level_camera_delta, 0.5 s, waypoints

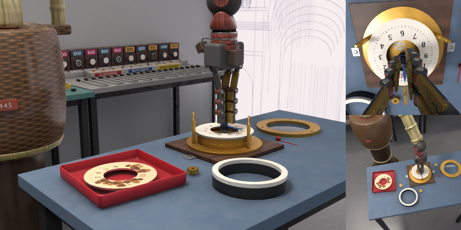R 124 250 1038, 2 100 0, 77 -1 64, 9. Camera 334, 0 23 97, 100 1 0

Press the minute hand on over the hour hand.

R503499499501500501514
